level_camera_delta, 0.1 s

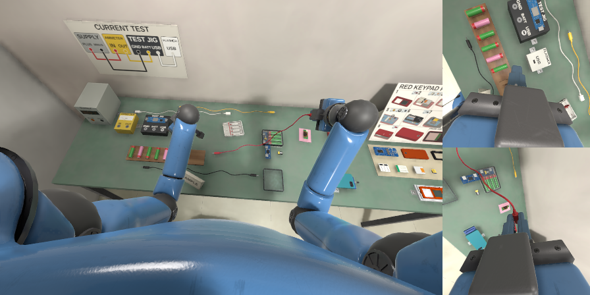R 329 522 409, 5 78 62, 8 -62 78, 11. L -207 707 465, -42 87 27, 57 2 82, 0. Base. Camera 872, 0 88 47, 100 0 0

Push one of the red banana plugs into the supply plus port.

R542543491487504501489 B500500500
